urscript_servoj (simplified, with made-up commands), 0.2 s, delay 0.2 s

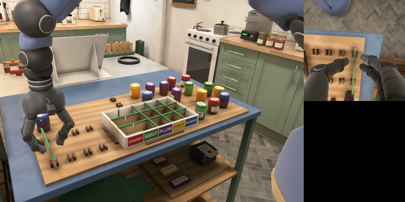R joints -51 137 24 112 -47 12 116, 692 -414 99, 0 0 -100, 85 52 1, 30, tips 0 -27 177, 15 26 178, -15 26 178. Torso joints 711. Base. Camera 424 172 525, -5 -90 -43, -100 3 5
servoj([-0.8914, 2.3839, 0.4274, 1.9602, -0.8192, 0.2166, 2.0307])
rq_move(204)
set_thumb([0.000, -0.027, 0.177])
set_index([0.015, 0.026, 0.178])
set_middle([-0.015, 0.026, 0.178])
set_torso([0.711])
set_base([0.000, 0.000, 0.0000])

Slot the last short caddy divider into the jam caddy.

servoj([-0.9356, 2.3873, 0.4251, 1.9460, -0.7932, 0.1909, 2.0189])
rq_move(225)
set_thumb([0.000, -0.020, 0.177])
set_index([0.015, 0.019, 0.178])
set_middle([-0.015, 0.018, 0.178])
set_base([0.000, 0.000, -0.0002])
